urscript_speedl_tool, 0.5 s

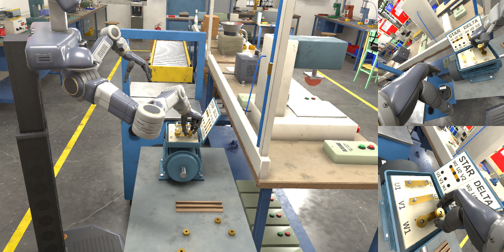R 34 637 1311, -1 100 -1, 71 1 70, 27, tips 14 25 124, 24 68 125, 6 67 125, -11 43 56, -22 42 51. L -220 450 1461, 0 100 0, -93 0 -37, 96, tips 15 12 123, 21 -106 124, 4 -106 125, -13 -107 122, -28 -104 102. Base. Camera 1631, 2 42 91, 100 -5 0

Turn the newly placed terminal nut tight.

speedl(in_tool([-0.002, 0.000, -0.001, 0.00, -0.01, -1.43]), a=5) # right
rq_move(178) # right
set_thumb([0.001, -0.003, 0.000]) # right
set_index([0.000, 0.003, 0.000]) # right
set_middle([0.000, 0.002, 0.000]) # right
set_ring([0.003, -0.007, 0.010]) # right
set_little([0.001, -0.003, 0.009]) # right
speedl(in_tool([0.000, 0.000, 0.000, 0.00, 0.00, 0.00]), a=5) # left
rq_move(0) # left
set_thumb([0.000, 0.000, 0.000]) # left
set_index([0.000, 0.000, 0.000]) # left
set_middle([0.000, 0.000, 0.000]) # left
set_ring([0.000, 0.000, 0.000]) # left
set_little([0.000, 0.000, 0.000]) # left
set_base([0.000, 0.000, 0.000])
